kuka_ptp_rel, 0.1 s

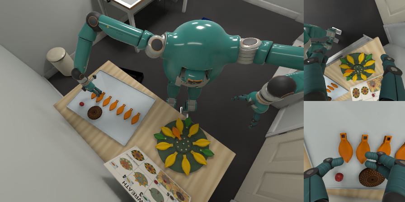R joints 77 123 -108 94 -61 48 82, 228 -668 832, 0 0 -100, 32 95 0, 46, tips 0 -32 129, 12 31 131, -12 31 131. L joints 119 86 -75 128 -64 93 90, 359 223 1060, 0 1 -100, 93 36 0, 126, tips 0 75 145, 12 -74 147, -12 -74 147. Torso joints 440. Base. Camera 651 -150 1711, -42 -10 -90, -13 99 -5

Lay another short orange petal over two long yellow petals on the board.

R: PTP_REL {A1 -0.32, A2 -1.05, A3 -0.77, A4 -1.84, A5 1.13, A6 -0.16, A7 -1.16}
R: GRIP(46.2)
